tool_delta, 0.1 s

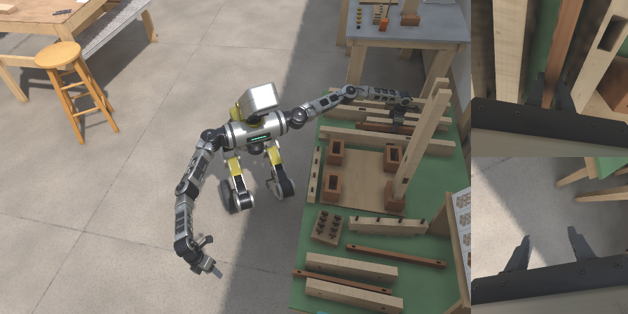R -214 1296 544, 39 91 -11, 80 -40 -46, 59. L 755 1362 1359, 0 100 0, -26 0 -97, 18. Base. Camera 1459, -7 74 66, 100 10 0

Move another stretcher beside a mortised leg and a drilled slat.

L500500531500500500482 B500500500
